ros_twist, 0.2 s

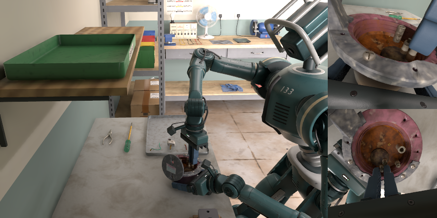R 416 28 100, 0 0 -100, 42 -91 0, 8. L 449 35 24, 70 -65 -29, -68 -74 2, 99. Base. Camera 568 956 703, -4 -92 -39, -100 5 -1

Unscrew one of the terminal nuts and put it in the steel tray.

right_twist: {linear: {x: 0.001, y: -0.002, z: 0.000}, angular: {x: 0.01, y: 0.00, z: 0.01}}
right_gripper: {position: 0.006}
left_twist: {linear: {x: 0.000, y: 0.000, z: 0.000}, angular: {x: 0.00, y: 0.00, z: 0.00}}
left_gripper: {position: 0.089}
cmd_vel: {linear: {x: 0.000, y: 0.000}, angular: {z: 0.00}}
